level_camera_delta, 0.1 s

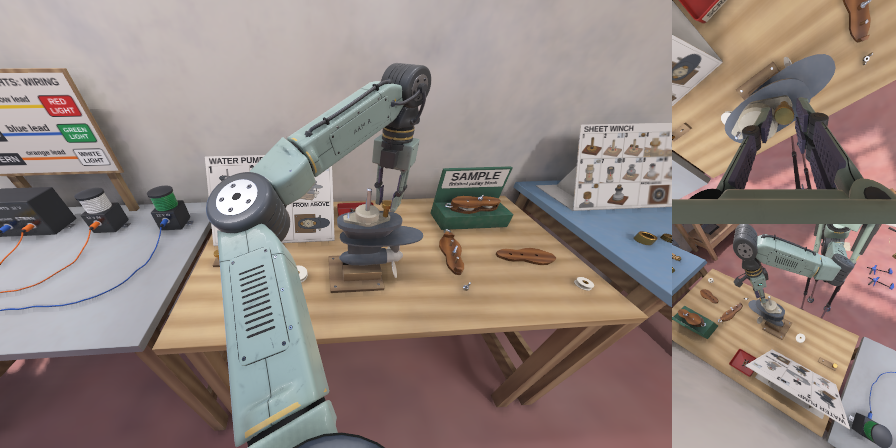R 127 318 520, 0 100 0, 86 0 -51, 30. Base. Head 2 37. Camera 1362, 0 60 80, 100 0 0

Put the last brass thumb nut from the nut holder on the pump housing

R500476500500500500500 B500500500
